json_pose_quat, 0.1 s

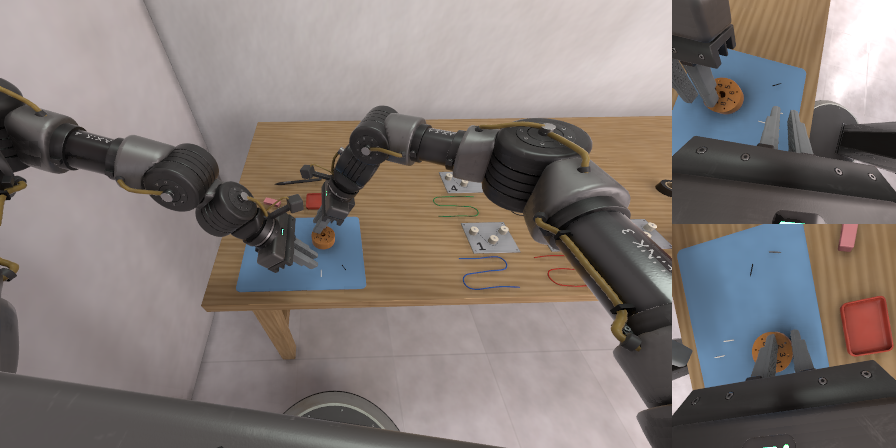R 549 106 843, -8 43 -90, 99 16 0, 20. L 423 99 876, 11 -60 -79, -99 -17 -1, 13. Camera 126 9 1361, 64 8 -77, 12 -99 0
{"right": {"position": [0.549, 0.106, 0.843], "rotation": [0.173, -0.630, -0.743, -0.144], "gripper": 0.020}, "left": {"position": [0.423, 0.099, 0.876], "rotation": [0.207, 0.722, -0.611, 0.250], "gripper": 0.013}}

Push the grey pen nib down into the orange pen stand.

{"right": {"position": [0.550, 0.097, 0.873], "gripper": 0.050}, "left": {"position": [0.422, 0.105, 0.899], "gripper": 0.049}}
